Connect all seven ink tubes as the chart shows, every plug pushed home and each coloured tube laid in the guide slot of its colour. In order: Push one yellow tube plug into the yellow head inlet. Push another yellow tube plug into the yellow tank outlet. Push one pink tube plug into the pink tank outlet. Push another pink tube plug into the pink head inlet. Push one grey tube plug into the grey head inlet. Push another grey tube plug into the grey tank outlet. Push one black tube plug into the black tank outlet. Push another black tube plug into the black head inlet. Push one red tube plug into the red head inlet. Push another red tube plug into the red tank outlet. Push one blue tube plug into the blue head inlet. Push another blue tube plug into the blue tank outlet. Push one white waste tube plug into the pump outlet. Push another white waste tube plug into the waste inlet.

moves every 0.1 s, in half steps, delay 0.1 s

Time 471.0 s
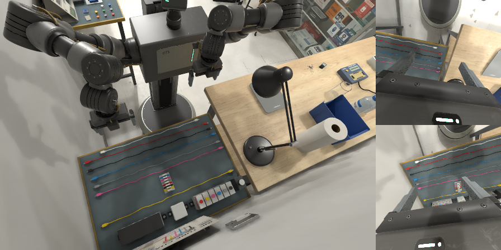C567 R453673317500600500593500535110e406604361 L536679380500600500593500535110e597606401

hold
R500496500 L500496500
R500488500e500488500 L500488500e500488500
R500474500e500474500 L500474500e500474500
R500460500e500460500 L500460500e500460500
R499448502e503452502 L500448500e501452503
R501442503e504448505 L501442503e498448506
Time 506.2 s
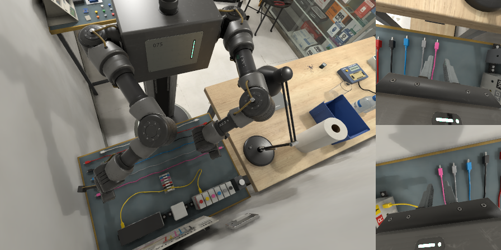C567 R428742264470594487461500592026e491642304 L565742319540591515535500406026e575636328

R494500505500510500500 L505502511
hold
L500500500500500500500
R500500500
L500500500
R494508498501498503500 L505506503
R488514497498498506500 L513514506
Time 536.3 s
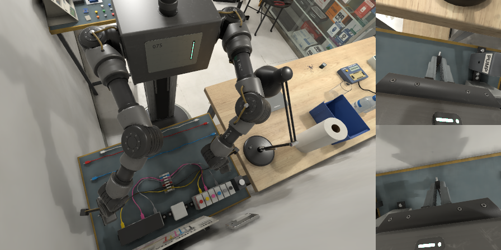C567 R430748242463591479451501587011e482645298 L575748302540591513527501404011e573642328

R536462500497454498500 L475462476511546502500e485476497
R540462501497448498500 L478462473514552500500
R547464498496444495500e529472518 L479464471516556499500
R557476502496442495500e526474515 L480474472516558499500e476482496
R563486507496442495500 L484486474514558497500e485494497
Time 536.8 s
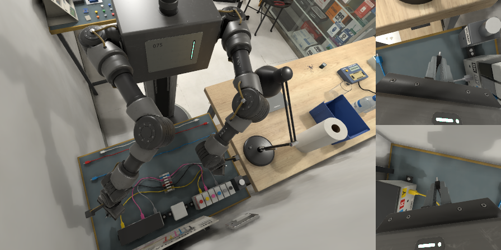C567 R441740242479590463419505559011e490639303 L570740295544590505484513402011e567636327

R571494510498442496500 L488494475513558495500e484502499
R575496510499442494500 L490498476513558495500e488504497
R575498510499442494500 L490498476512558493500e492502497
R573500511499442494500 L488498475513558492500e497510498
R575498510499440494500 L488498475511560491500e501512498
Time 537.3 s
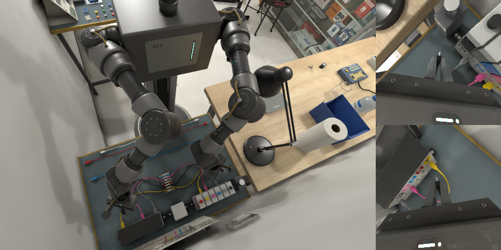C567 R458739244502590457401509514011e495638306 L567739289547588492441525423011e565637327

R575500510502442494500 L490500476510558490500e504510501
R574498509502442494500 L490498476508556488500e508506503
R570504511502446494500 L492504480508554488500e509510501
R556508507502456494500 L496508481506544492500
R544516503501468496500 L503514485502532494500e512514501
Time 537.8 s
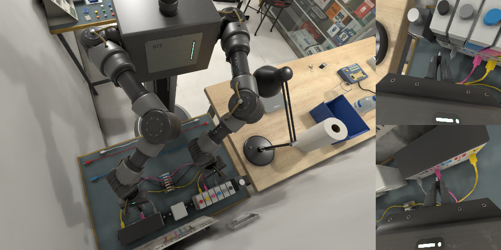C567 R475739246524590463406513469011e494639305 L565739284548585477417536458011e566640327

R526524498 L508522491501516496500e515526503
R515526496500494500500 L511526495
R507520493 L512522496
R505514493500500500500 L509514494
R504504491 L506506492
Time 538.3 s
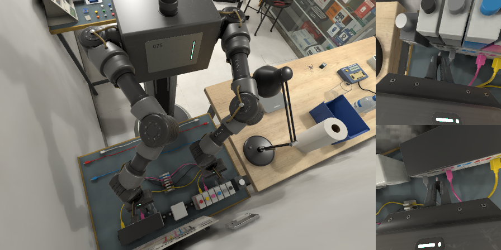C567 R479744245527590466408513462011e493643305 L567744282548584474415538464011e568645328

R504502491 L505502489
R507500486 L506500485
R507500483 L508498481e508508503
R509498480 L509498480500502500500e511514502
R511502474 L511498474
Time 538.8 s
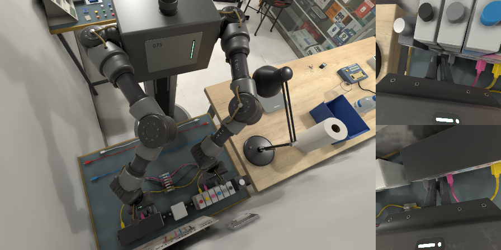C567 R480744243527590466408514463011e492643304 L568744280548584475415538464011e568646328

R512502472 L512498472
R512502472 L511498469
R511502474
L509500477
R507502483 L506500480
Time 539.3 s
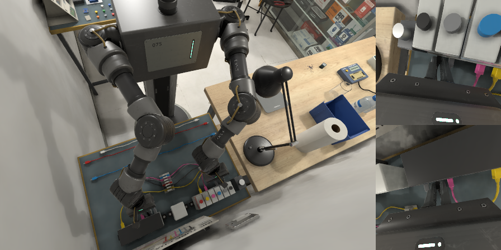C567 R481744241527591467408514463011e490644303 L569744278547585476414538465011e568648328

R505502489 L503500488
R503502495 L502500494
R500502500 L501498498
L500498500497500501500
hold
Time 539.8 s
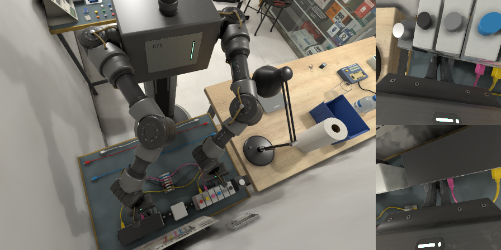C567 R481744241527590466408514462011e491643304 L569744278547584474414538465011e569647328

hold
R500500500
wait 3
R500500500500500500510 L500498500498500499510
R500500500500500500508 L500498500498500499508
hold
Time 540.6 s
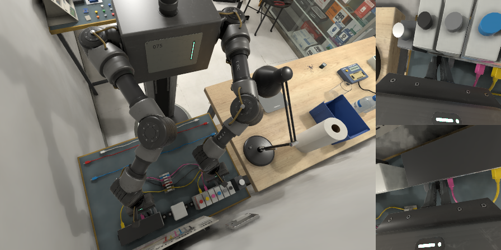C567 R481744241527590466408514462011e491643304 L569744278547584474414537465011e569647328

hold
hold
hold
hold
R499494502 L497496501
R497486505 L493488503
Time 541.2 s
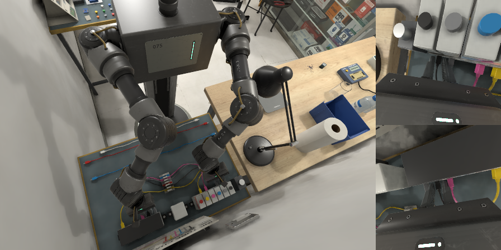C567 R481744241527590466408514462019e491643304 L569744278548584473414537464019e569647328

R488476511502504501500 L487476513501494503500
R475466522503512502500 L482468526499486504500
R453464536507526505500 L478464546495474507500
R433466551508540506507e514448512 L476466566493460510507e499466497
R421474562510550507500e507440507 L478474582492450512500e498458496
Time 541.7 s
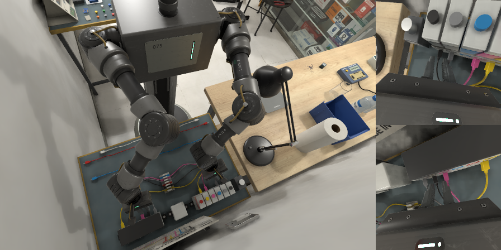C567 R474738246522591465404513474019e494636306 L565738284547585478418534454019e570642328

R415482568510556507500e503442507 L477482591492444512500e493456495
R413494571507556507500e501462506 L476494595492444512500e491466496
R410504574503558507500e502478504 L475502597490444510500e486472500
R412510575500556507500e503494502 L477508598490444508500e480480501
R412512578498556506500e503506502 L475512600491444506500e482486498
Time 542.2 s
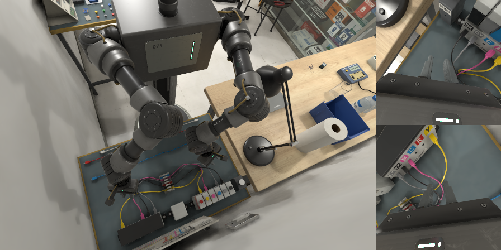C567 R454735263501594465402508520026e495627307 L559735306546588491444521420026e568633327

R412512578498554506500e503516499 L474514598491446506500e483492500
R412514578498554506500e504526501 L475514597491446506500e487498501
R411514577499554509500e499530497 L474514598491446503500e494514498
R412512575499554509500 L474514598489446502500e497524498
R414512577500554507500 L474516598489446502500e485512497
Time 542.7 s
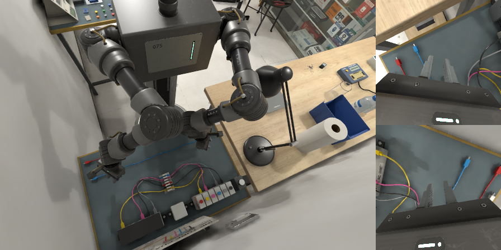C567 R432739282480592467421505561026e494633306 L553738329544590504484511402026e565635327

R414512577500556507500 L475514597490446500500e479510498
R415512575500554507500 L474512594491448499500e481520496
R420512571503550507500 L475512590491450499500e487534498
R434508557501540506500 L482510572491460499500
R456506540502528504500 L488508550494472498500
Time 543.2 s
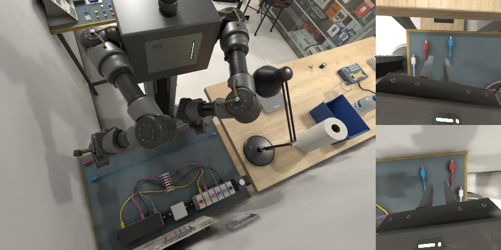C567 R412741300464591480454501589026e488642301 L547741352540591513527502404026e561640327

R475504522501516503500 L494504527498484499500
hold
L501500503500498500500
hold
hold
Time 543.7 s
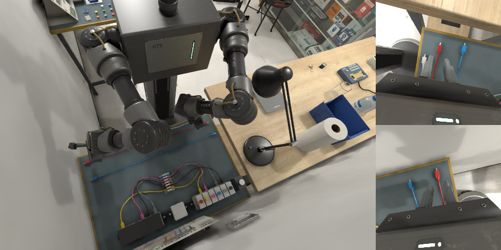C567 R408742303461591484463500593026e487643301 L546742357539591515536500407026e561641327

hold
R494506498 L505506503
R486514495 L513514506
R477526491 L525528510
R472534488500502500500 L529536510
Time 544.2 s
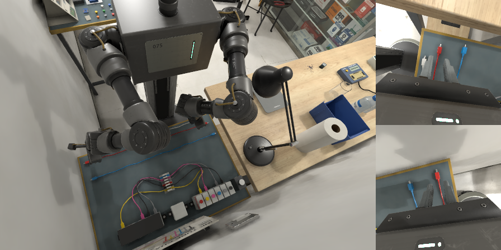C567 R406744303461591484463500593026e486645300 L547744357539591515536500407026e561643327

R474538489 L529538510
R480536491 L520534509
R486528495 L513526506
R493518500 L508518503
L504510501
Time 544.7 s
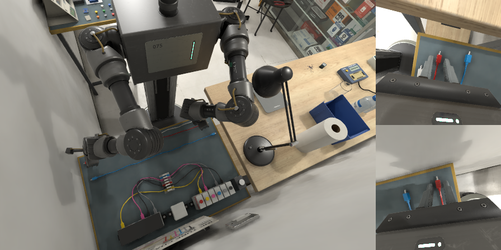C567 R401752301460591485464500593026e480653298 L553752359539591515536500407026e566650328

R500502500 L502504501
hold
R500500500500500500474 L499498502500500500474
R500500500
L500500500
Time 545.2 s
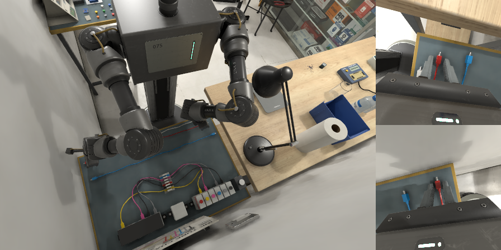C567 R401753301460591485464500593015e480654298 L553753359539591515536500407026e566651328

hold
hold
L500500500
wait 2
R500490500 L500490500
R500478500 L500478500
R500460500 L502460501
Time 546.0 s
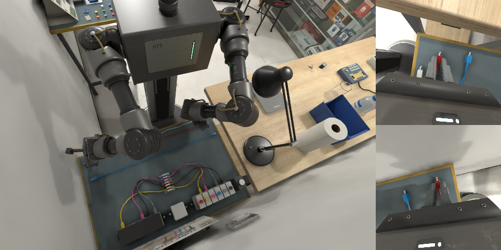C567 R401752301460591485464500593011e480653298 L553752359539591515536500407011e566651328

R499448497 L504450498
R506446485 L507448486e509446497
R514456466 L516456470e520444499
R524472444 L523470448
R531486427500498500500e519466508 L532486432
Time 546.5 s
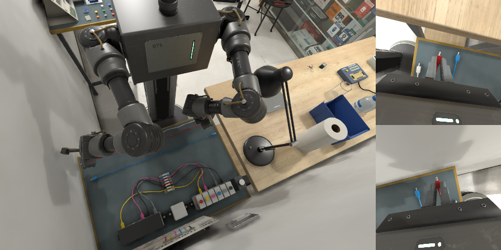C567 R403740295461591485464500593011e482640297 L555740354539591515536500407011e570638327

R538492417e519472508 L537494421
R538496412e514478507 L538496419500498500500
R539496411 L538496419
R538498412500498500500 L537496418
R538498412 L537498418
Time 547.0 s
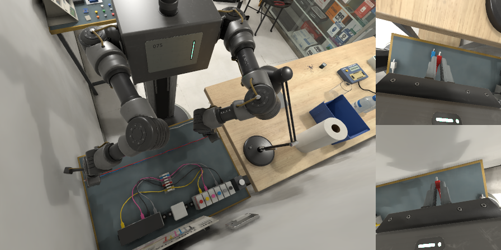C567 R412739274461591485463500593011e485635299 L564739335539591516537501407011e578633329

R539496411 L538496417
R538496412 L538498417
R537496414 L537496418498498499500e496494499
R536498416 L534496422e489494498
R534498422498498499500 L533496428
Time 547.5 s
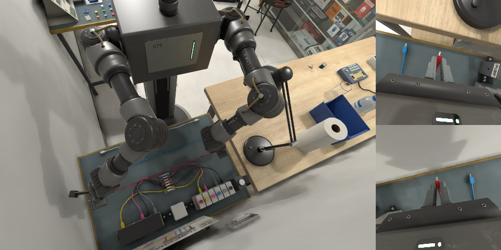C567 R422738253461591485463499593011e483635298 L573738315539591516538500408011e579631329

R526498440 L525498442
R518498459 L519500462
R509498480 L511498481
hold
hold
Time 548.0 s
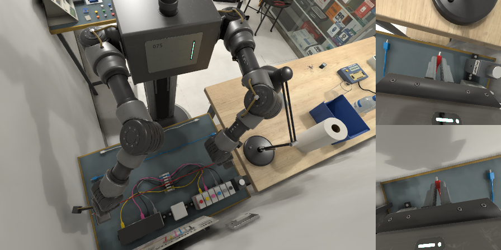C567 R426738244461591484462500592011e481636297 L577738306539591516538500407011e577632329

hold
hold
R500506500 L500508500
R500516500 L500516500
R500528500 L499530502
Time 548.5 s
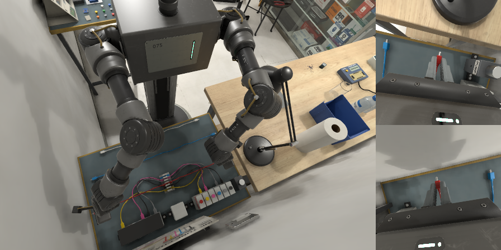C567 R426739244461591484462500592011e481637297 L577739306539591516538500407011e577633329

R500538500 L499538502
R500544500499498502500 L500544500e502548501
R502544501 L498542499500502500500e502550501
R508530503500494500500 L494530498500506500500e494530501
R514514505500488500500 L487514494500512500500e487510501
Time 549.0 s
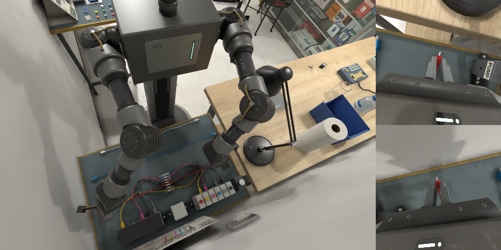C567 R426749244461591483460500592011e480645297 L576749306539591516537500407011e576643329

R522494507500478500500 L480496491500522500500e484492499
R526478508500470500500 L476478486500530500500e483478496
R534464504500458500500e537472520 L474466477500542500500e486466495
R539458500500448500500 L472458471500552500500
R542460495500442500500 L464460463499558502500e494466498
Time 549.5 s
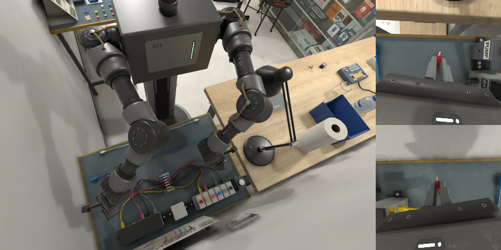C567 R433744245467591473436500577011e487641301 L571744302542591504509501400011e572638328

R542468492502440501500 L456466458499560502500
R541480489500438500500 L445480450500562500500e482494498
R543492491501438498500 L435490446498562499500e475510497
R541496489501438498500 L428496443498562499500e478520497
R542496488500438500500e498500499 L427496440498562499500e479522498
